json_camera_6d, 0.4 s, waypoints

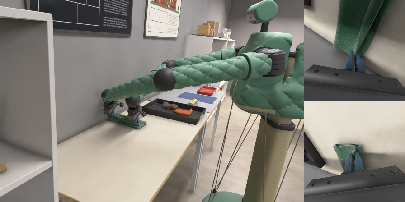R -102 145 1542, 7 72 69, -44 65 -63, 6. L -280 104 1628, -1 66 75, -36 70 -62, 5. Base. Camera 618, 8 -96 -28
{"right": {"position": [-0.102, 0.145, 1.542], "rotation": [0.898, 0.258, -0.357, -0.436, 0.646, -0.627], "gripper": 0.006}, "left": {"position": [-0.280, 0.104, 1.628], "rotation": [0.931, 0.277, -0.237, -0.364, 0.695, -0.620], "gripper": 0.005}, "base": [0.000, 0.000, 0.000]}

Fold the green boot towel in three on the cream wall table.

{"right": {"position": [-0.102, 0.144, 1.541], "rotation": [0.897, 0.258, -0.358, -0.435, 0.648, -0.625], "gripper": 0.046}, "left": {"position": [-0.281, 0.104, 1.629], "rotation": [0.934, 0.274, -0.230, -0.357, 0.698, -0.621], "gripper": 0.045}, "base": [0.000, 0.000, 0.000]}
